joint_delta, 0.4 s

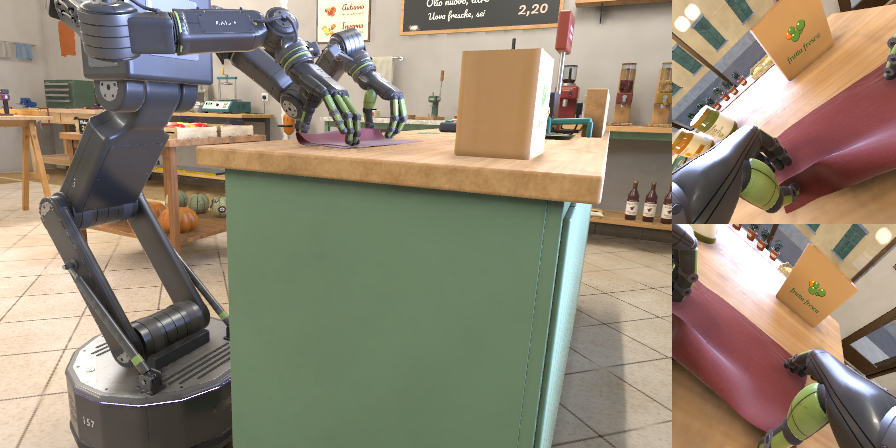R joints 69 27 -73 88 40 -76 60, 592 -91 897, -1 2 -100, 100 1 -1, 96, tips 15 -11 123, 21 105 124, 4 105 125, -13 106 121, -28 102 103. L joints 48 14 -34 85 17 -87 32, 612 127 901, 1 1 -100, -100 -1 -1, 25, tips 15 -22 125, 21 -62 126, 4 -63 126, -12 -63 121, -28 -64 109. Torso joints 410. Camera 1068 -929 948, -46 86 -23, 88 48 2

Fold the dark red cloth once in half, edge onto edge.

R499498500493506500496500t500500500i500500499m500498501l499502499 L498501501507504488500482t499490500i500510500m500509500r500507500l500508500
